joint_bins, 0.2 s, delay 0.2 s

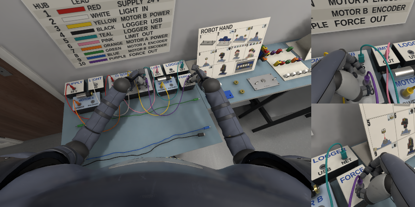R joints 7 20 -16 102 5 -56 71, 578 -195 69, 34 46 -82, 81 -59 0, 11, tips 14 29 123, 15 65 125, 7 44 65, -10 42 58, -22 41 52. L joints 13 14 -29 99 7 -55 65, 564 61 65, 19 -54 -82, -94 -33 0, 15, tips 16 -26 124, 15 -68 125, 7 -43 74, -10 -40 65, -21 -39 59. Torso joints 775. Base. Head 0 63. Camera 113 0 666, 45 0 -89, 0 -100 0

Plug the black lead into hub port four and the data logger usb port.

128 129 129 131 129 126 128 38 128 128 128 128 128 128 128 129 129 128 128 128 129 126 131 128 129 129 133 130 124 128 35 128 128 128 128 128 128 128 128 128 128 128 128 128 128 128 128 128 128 128 128 128
